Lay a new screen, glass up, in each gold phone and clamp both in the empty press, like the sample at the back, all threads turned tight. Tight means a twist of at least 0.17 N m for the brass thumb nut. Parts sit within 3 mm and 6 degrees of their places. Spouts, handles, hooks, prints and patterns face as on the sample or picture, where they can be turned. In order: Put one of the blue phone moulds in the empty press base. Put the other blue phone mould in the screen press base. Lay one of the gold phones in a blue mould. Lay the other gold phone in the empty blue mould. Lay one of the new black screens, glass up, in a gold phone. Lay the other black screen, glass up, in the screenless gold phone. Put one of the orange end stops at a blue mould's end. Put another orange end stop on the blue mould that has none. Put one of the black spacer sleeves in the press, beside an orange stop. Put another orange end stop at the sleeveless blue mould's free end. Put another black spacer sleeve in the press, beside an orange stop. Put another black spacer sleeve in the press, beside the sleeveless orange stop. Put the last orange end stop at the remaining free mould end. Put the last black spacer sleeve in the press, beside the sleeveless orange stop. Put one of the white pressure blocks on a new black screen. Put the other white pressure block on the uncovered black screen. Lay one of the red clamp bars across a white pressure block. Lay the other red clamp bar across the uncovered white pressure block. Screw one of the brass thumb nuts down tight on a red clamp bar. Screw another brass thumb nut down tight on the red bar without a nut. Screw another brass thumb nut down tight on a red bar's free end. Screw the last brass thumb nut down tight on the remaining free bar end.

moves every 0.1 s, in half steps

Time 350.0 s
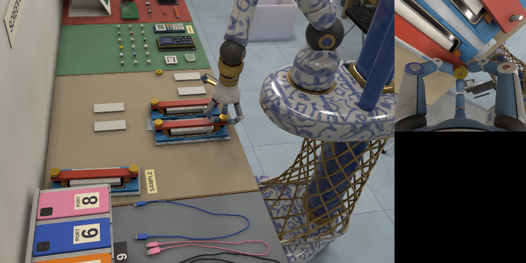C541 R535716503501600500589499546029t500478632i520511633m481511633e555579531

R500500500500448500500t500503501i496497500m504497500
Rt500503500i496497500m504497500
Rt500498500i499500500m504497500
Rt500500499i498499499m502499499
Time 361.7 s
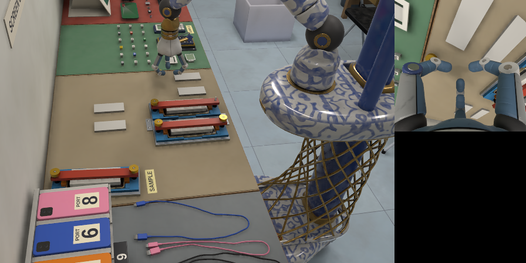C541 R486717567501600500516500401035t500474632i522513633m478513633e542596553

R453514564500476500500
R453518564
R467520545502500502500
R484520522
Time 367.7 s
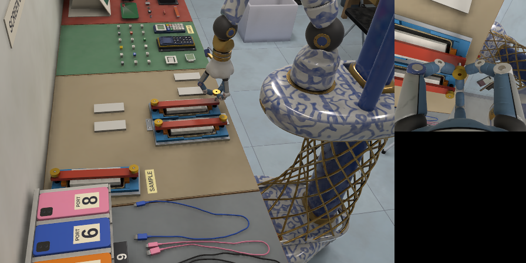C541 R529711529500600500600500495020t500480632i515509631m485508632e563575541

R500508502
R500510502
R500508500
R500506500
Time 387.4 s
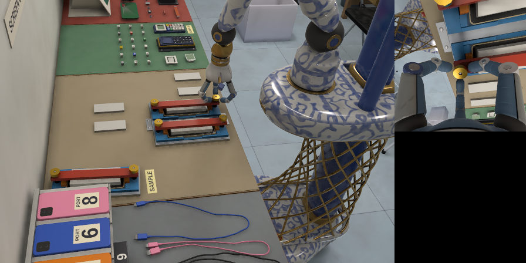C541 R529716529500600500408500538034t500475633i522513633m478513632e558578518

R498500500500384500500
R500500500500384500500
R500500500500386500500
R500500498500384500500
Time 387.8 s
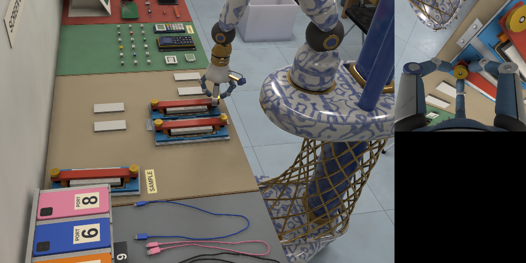C541 R529716529500600500412500452034t500475633i522513633m478513632e558577524

R500498498500384500500
R500498500500384500500
R500500500500386500500
R500500498500384498500
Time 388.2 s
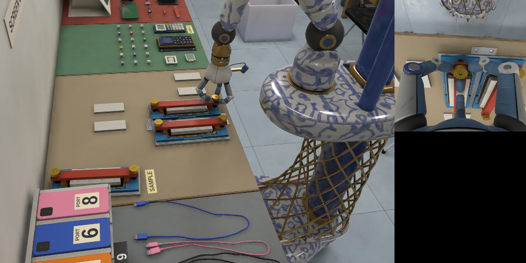C541 R529716529500600500483500401034t500475633i522513633m478513632e558577531

R502500500500384500500e500500524
R502500500500386500500
R502500500500384500500
R500500500500384500500
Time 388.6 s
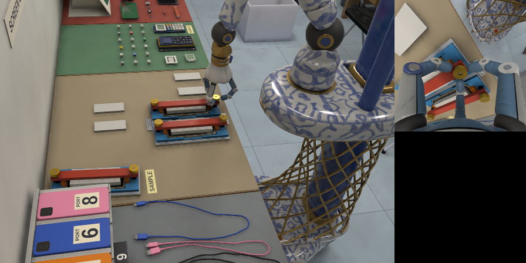C541 R529716529500600500566500425034t500475633i522513633m478513632e558578537

R502500500500384500500
R502502500500384500500t500504500i498498500m502499500
R500502500500384500500t500506500i496497500m504498500
R500502502500392500500
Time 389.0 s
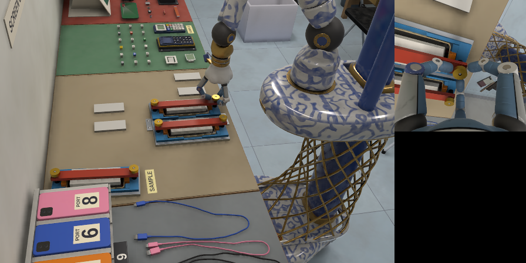C541 R529716529501600500600499505030t500478633i520511633m479512632e558579545

R500502502498434500500t500504500i495498500m504498500
R502500500500478500500t500503500i495498500m504497500
Rt500498500i495498500m504497500
Rt500499500i499500500m500499500
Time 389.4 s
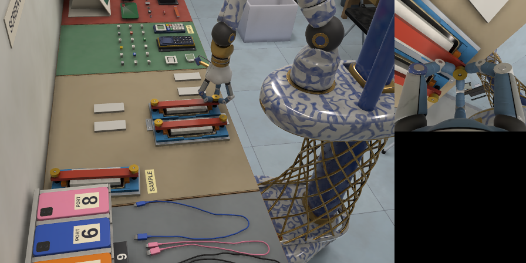C541 R529717529500600500594499535023t500480633i516510634m483510633e558580548

R500500500498510500500t500503497i495497496m503498497
R498500500498550500500t500507496i492495494m507496495
R498500500500594500500t500509495i489493492m510494493
R500498498502614500500
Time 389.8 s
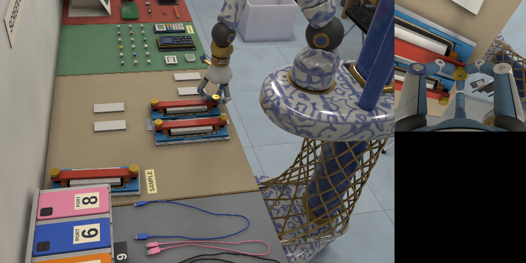C541 R529717529501600500600499498020t500481632i515509632m484509632e558579545

R498498498500618500500t500507496
R498498500500616500500
R498498500500618500500
R498498500500616500500
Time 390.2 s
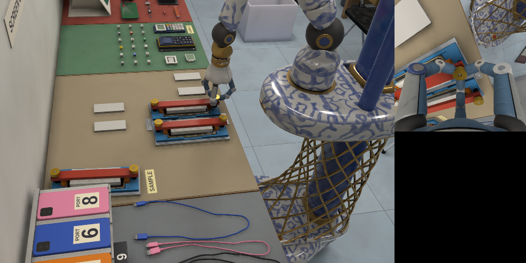C541 R529717529500600500560500420020t500481632i515509632m485509632e557578538

R498498502500616500500
R498498502500616498500
R498498502500616498500
R498498502500618500500
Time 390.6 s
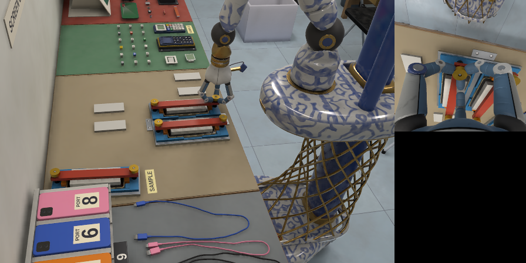C541 R529717529501600500475500403020t500482632i515509632m485510632e557578531

R500498502500616500500
R500498502500616500500
R500498502500616500500e500502464
R500498502500616500500m507493495
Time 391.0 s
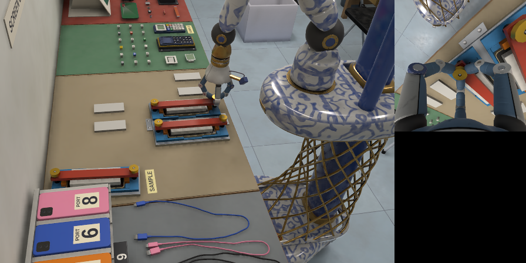C541 R529717529500600500409500459020t500481632i515509632m485510632e557578524

R502498502500616498500
R502498502500616500500
R502498502500616500500
R502498502500616500500
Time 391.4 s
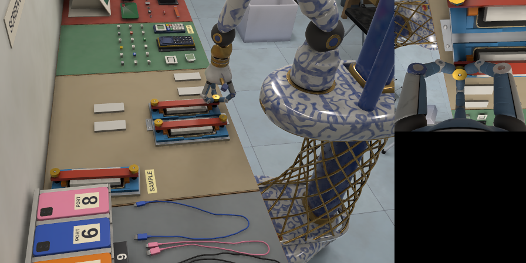C541 R529717529501600500411500545020t500481632i515509632m485509632e557579517

R502498502500616500500
R502498500500616500500
R502498500500618500500
R502498500500614500500
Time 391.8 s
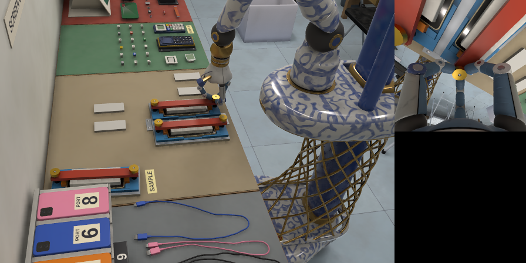C541 R529717530501600500480500598020t500481632i515508632m485509632e557581509

R502498500500616500500
R502498498500616500500e503516452
R502498498500616500500
R500498498502616498500
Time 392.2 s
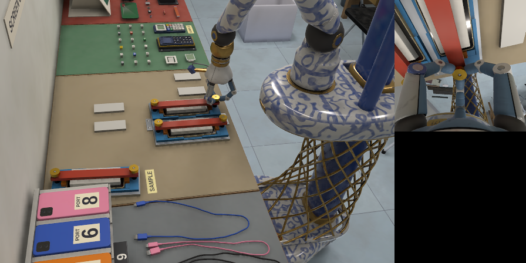C541 R529717529500600499564500577020t500481632i515509632m485509632e557584500

R500498498500616498500t500505497i493494495m506495496
R500498498500616500500t500502499i498498498m502498498
R498498498502606500500t500499500i501500500m499500500
R498498498502564500500t500499500i501501500m499500500
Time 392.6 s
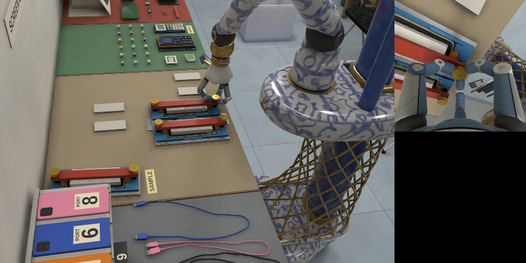C541 R529717529500600499599500511021t500481632i516509633m484509632e557588491

R500498500500512500500t500498500i501501500m498500500
R500498502500452500500t500497500i501501499m498501500
R500498500500408500500t500495500i504503499m495503500e502486524
R502498500500390500500i505503499
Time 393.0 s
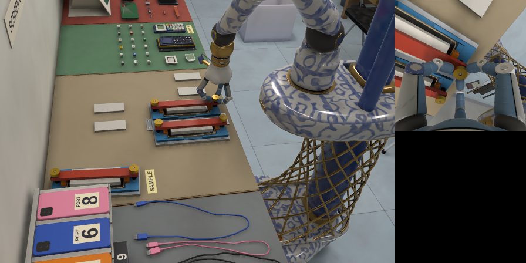C541 R529716529500600500596500528028t500477633i519511633m481511633e557587494

R502496502500384500500t500498500m497502500
R500498502500382500500i502501500
R500500502500384500500
R500498502500384500500
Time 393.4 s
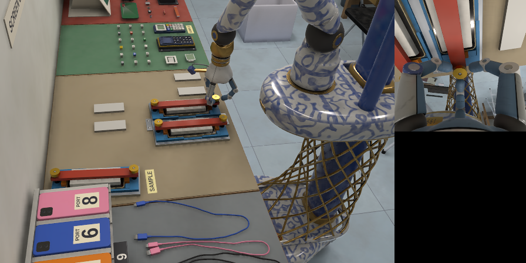C541 R529716529500600500538500592034t500475633i522513632m478513633e557582503

R500498500500384500500
R500500500500384500500
R500500500498382500500
R500500502498384500500
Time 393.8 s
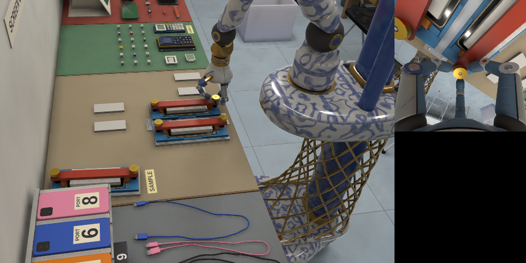C541 R529716529501600500451500587034t500475633i522513632m478513633e558579512

R498498502500384500500
R498498500500386500500
R498500498500384500500
R500500500500384500500
